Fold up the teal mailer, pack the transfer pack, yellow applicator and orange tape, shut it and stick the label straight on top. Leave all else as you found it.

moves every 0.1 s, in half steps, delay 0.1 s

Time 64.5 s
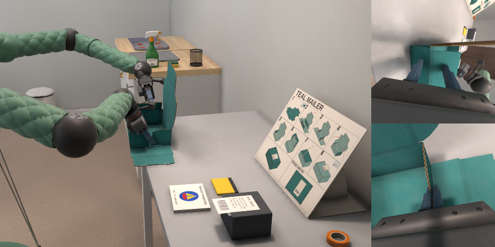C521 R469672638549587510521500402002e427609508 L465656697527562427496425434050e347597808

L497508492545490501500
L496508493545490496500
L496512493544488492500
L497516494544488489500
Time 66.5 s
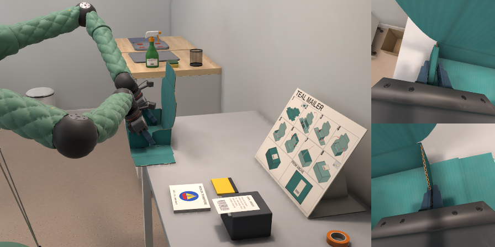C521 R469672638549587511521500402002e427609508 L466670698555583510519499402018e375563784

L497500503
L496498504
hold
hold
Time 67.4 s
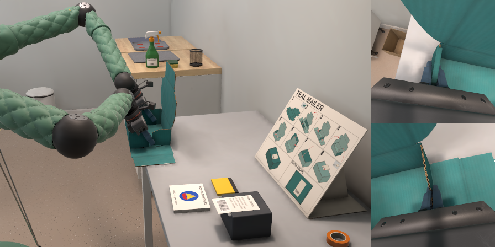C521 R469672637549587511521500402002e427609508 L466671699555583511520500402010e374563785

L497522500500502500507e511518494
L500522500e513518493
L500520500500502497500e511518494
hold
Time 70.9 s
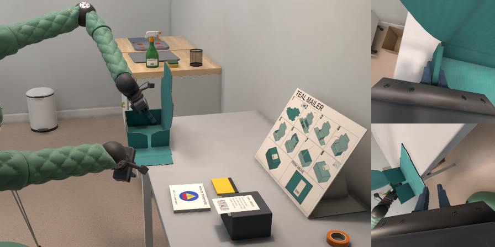C521 R456677587519564575485577438021e370606451 L466672698553584510518500402009e375563784

hold
R499498501500500500478
R499500504
R499504510
R504518528
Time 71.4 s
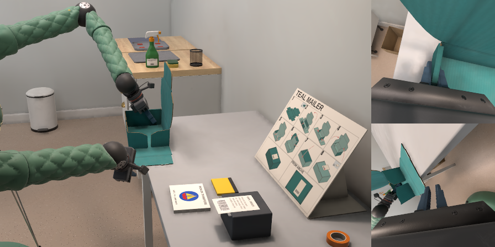C521 R457677587519564575484577438002e370606452 L466672698553585510518500402009e375563784

R507532545
R506530549
R500512538499502499500e535512522
R495476520
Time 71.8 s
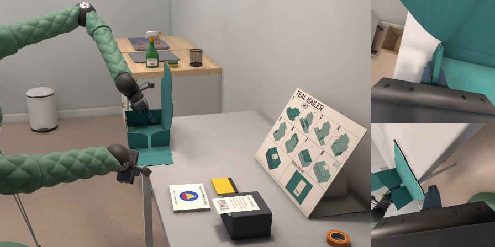C521 R458683595518564575484577438000e377611456 L466672698553584510519500402009e375563784

R493444510500502500500
R496438510500500500500
R506450511499496499500
R527470512500486497500
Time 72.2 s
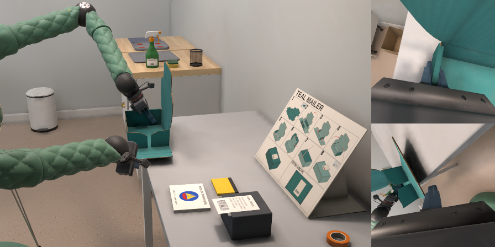C521 R458675597519564574484577438000e377608456 L466672698553584510518500402009e375563784

R550482514501474493500
R566488518502466489500
R567490519504464487500
R566488521505464486500e560534551
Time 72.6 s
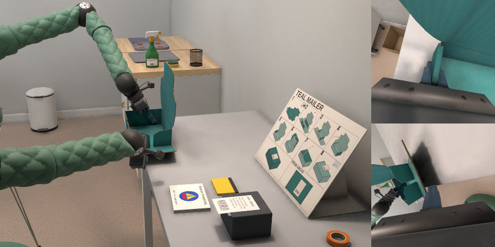C521 R467671600510563577498577437000e384611461 L466672699552585512522500403009e375563784

R557484524508468486500e557530551
R539466529508474486500
R515446534510482487500
R501434540504492490500
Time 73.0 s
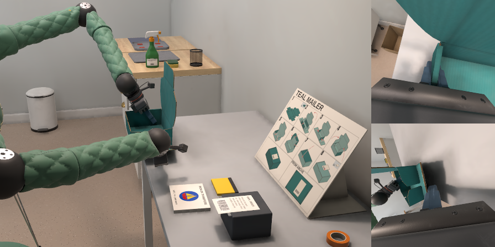C521 R479668604497559581520580443000e394616469 L466672698552585511520500402009e375563784

R494436544496500493500
R491444544490502493500
R491458538489504495500
R495476523
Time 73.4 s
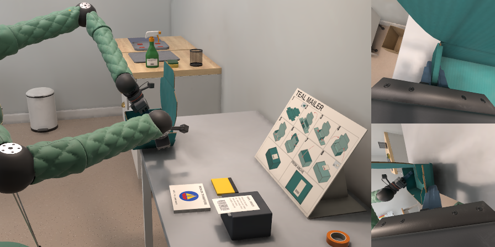C521 R479655612498560580527577443000e398613472 L466672698553584511521500402009e375563784

hold
R497496500499500499500
hold
R497496503
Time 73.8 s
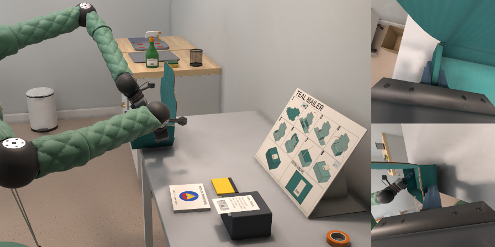C521 R478653615499563578527575440000e400612473 L466672698552585511520500402009e375563784

hold
hold
R499498501500500500540
R499498501500500500540
R497496503500500500540
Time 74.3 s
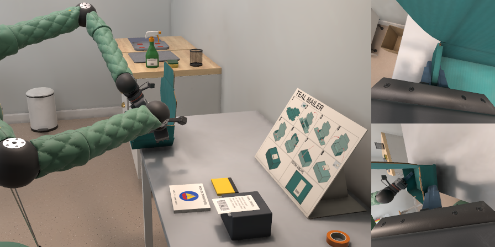C521 R478652615499563578527575439000e400612473 L466672698552585510520499402009e375563784

R497496503500500500531
hold
hold
hold
R499496507503500500500
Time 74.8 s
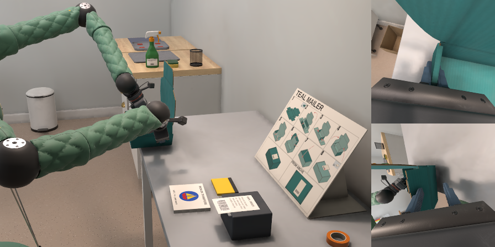C521 R478653615499563578527575439049e400612473 L466672698553584510520499402009e375564784

R502498516506498500500
R501506534509496503500e523520528
R500514552510496501500e532526539
R495510567510496501500e535530544
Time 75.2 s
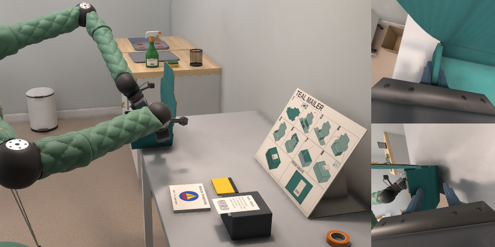C521 R479653618498560580527577443049e402613475 L466672698552585511520500402009e375563784

R488504574e538524547
R484500573503500500500e538516547
R482500571500500500500
R486502553486504498500
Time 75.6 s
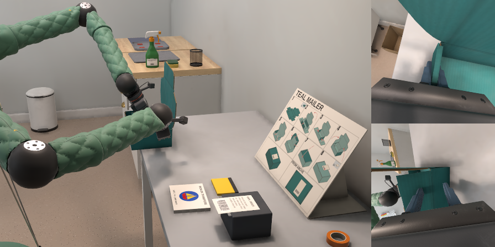C521 R477655633496556583528580447049e408617483 L466672698552585511520500402009e375563783

R491504530470506494500
R492506517463508490500
R495508509459510486500
R493510504460510481500
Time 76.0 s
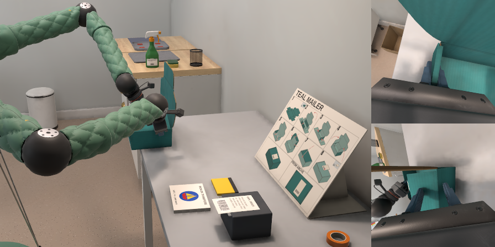C521 R475656640501569572529569434049e415610489 L466672698552585511520500402009e375563784

R492512506464510477500
R495516506467512474500
R499518504467512474500e531476543
R500520503468514473500e531480546
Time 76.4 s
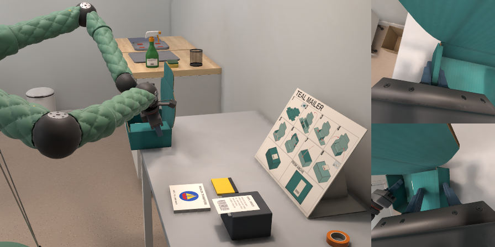C521 R475659641518584552531545416049e421602495 L466672698552585511520500402009e375563784

R503522503468516473500e533484550
R504524501469516471500e531496551
R507526501469516471500e533502558
R507528498472518474500
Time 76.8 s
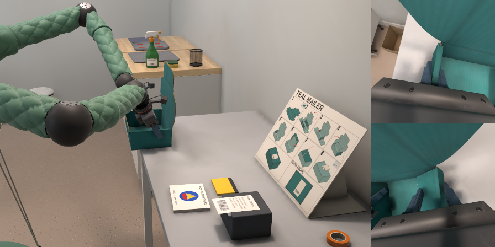C521 R475664642539587530528519406050e426598504 L466672698552585511520500402009e375563783

R507526498478516477500
R503516500487510485500
hold
hold
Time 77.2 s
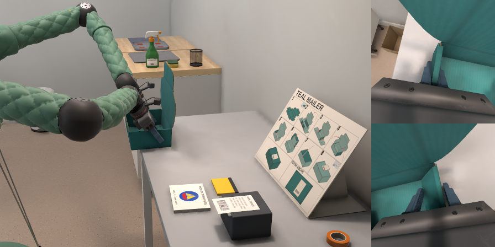C521 R477669642554583512520501402050e431599512 L466672698552585511520500402009e375563783

hold
R503502491499500499460
R507504484499498499460
R508506483500498500460
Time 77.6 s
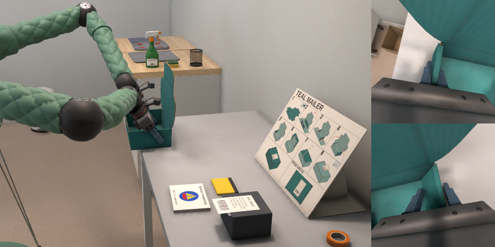C521 R477669641555583511520500402050e431599512 L466672698552585511520500402009e375563783

R507504484500500500460
R502502489497500500472
R503502491497500500500
R504502493
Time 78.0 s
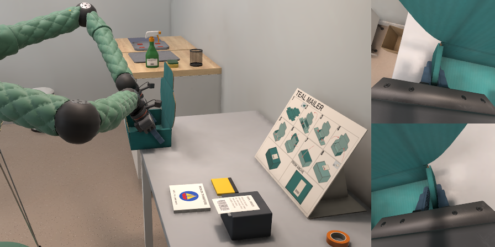C521 R478670639555583513521501402016e429599510 L466672698552585511520500402009e375563783

R503500494
hold
hold
R501506496500500500507
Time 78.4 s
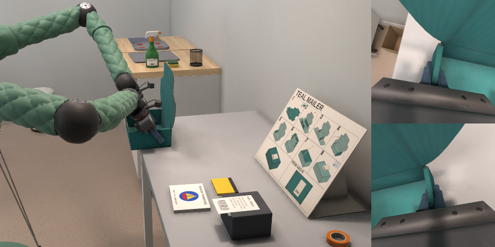C521 R478670638555583512521500402009e429599509 L466672698552585511520500402009e376563783

R500510497
R500516497
R501520499500500500507
R500522500
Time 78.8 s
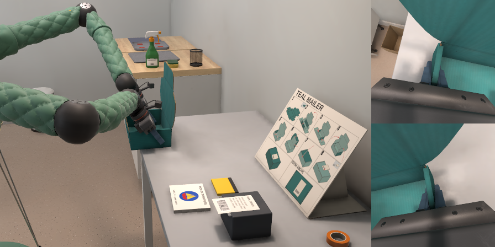C521 R478671638555583512521500402009e429599509 L466672698552584511520500402009e376563783

R500522500
hold
hold
R503518500
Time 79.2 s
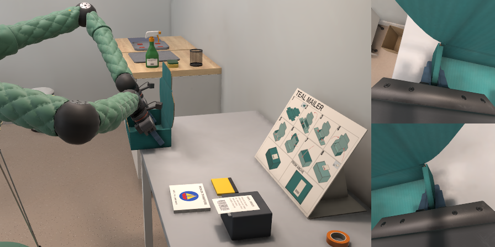C521 R478672638553584512521500402009e429600510 L466672698552585511520500402009e376563783

R510516501498500496490 L507504504
R527510506 L523502505501500493500
R547502511501500496500 L541498509
R557496512 L551494510501498493500e519506482
